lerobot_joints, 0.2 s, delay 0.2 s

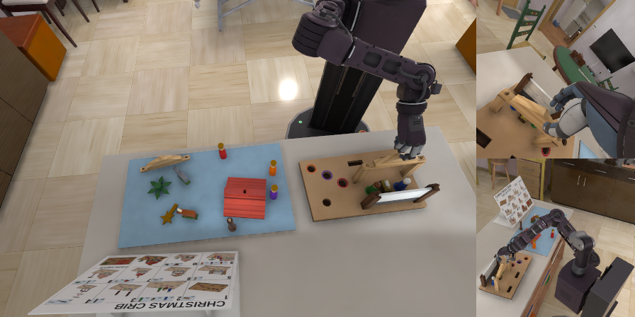R joints 114 13 -104 107 71 -65 76, 480 96 941, 4 -3 -100, 91 41 2, 29, tips 13 18 104, 20 60 105, 5 60 105, -8 34 54, -18 32 49. Torso joints 542. Base. Camera 954 -194 1597, -44 -19 -87, -28 96 -7
{"j1.pos": 113.6, "j2.pos": 13.2, "j3.pos": -103.9, "j4.pos": 106.6, "j5.pos": 71.2, "j6.pos": -64.8, "j7.pos": 76.4, "grip.pos": 36, "thumb_x.pos": 12.6, "thumb_y.pos": 18.4, "thumb_z.pos": 104.3, "index_x.pos": 20.0, "index_y.pos": 60.0, "index_z.pos": 105.5, "middle_x.pos": 5.4, "middle_y.pos": 60.4, "middle_z.pos": 105.1, "ring_x.pos": -8.4, "ring_y.pos": 33.9, "ring_z.pos": 53.8, "little_x.pos": -18.2, "little_y.pos": 32.4, "little_z.pos": 49.4, "t1.pos": 541.5, "forward.pos": 0.0, "left.pos": 0.0, "turn_left.pos": 0.0}

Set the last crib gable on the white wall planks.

{"j1.pos": 114.3, "j2.pos": 30.9, "j3.pos": -105.6, "j4.pos": 115.8, "j5.pos": 71.8, "j6.pos": -61.3, "j7.pos": 66.9, "grip.pos": 36, "thumb_x.pos": 12.6, "thumb_y.pos": 18.0, "thumb_z.pos": 104.4, "index_x.pos": 20.0, "index_y.pos": 59.7, "index_z.pos": 105.4, "middle_x.pos": 5.5, "middle_y.pos": 60.4, "middle_z.pos": 105.1, "ring_x.pos": -8.4, "ring_y.pos": 33.9, "ring_z.pos": 55.8, "little_x.pos": -18.1, "little_y.pos": 32.4, "little_z.pos": 49.8, "t1.pos": 540.7, "forward.pos": 0.0, "left.pos": 0.0, "turn_left.pos": 0.0}
